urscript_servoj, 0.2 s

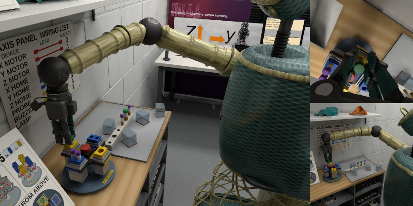R joints 111 -8 77 70 -65 -83 62, 715 335 159, 0 0 -100, 20 -98 0, 23. Torso joints 492. Camera 276 907 653, 20 -86 -48, -97 -24 3
servoj([1.9301, -0.1369, 1.3484, 1.2190, -1.1385, -1.4557, 1.0835])
rq_move(203)
set_torso([0.492])

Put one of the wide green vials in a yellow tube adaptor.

servoj([1.9315, -0.1334, 1.3476, 1.2264, -1.1432, -1.4467, 1.0872])
rq_move(169)
